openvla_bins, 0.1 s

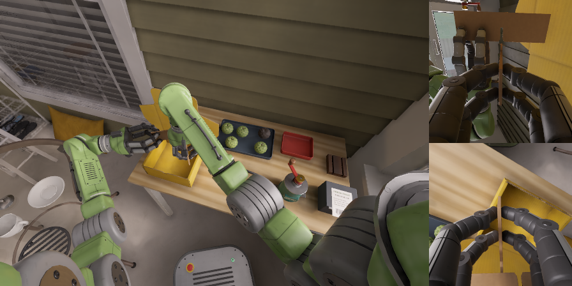R -99 35 675, 0 57 82, -98 16 -11, 0, tips 18 -8 146, 18 7 146, -18 7 146, -18 -8 146. L -201 -24 653, 98 -16 11, -19 -81 56, 0, tips 18 7 146, 18 -7 147, -18 -7 146, -18 8 146. Base. Camera 806, 0 -57 -82

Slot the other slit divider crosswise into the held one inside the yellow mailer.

124 129 128 128 128 128 0 128 128 128 128 128 128 128 128 128 128 128 128 128 130 131 128 128 128 0 128 128 128 128 128 128 128 128 128 128 128 128 128 128 128
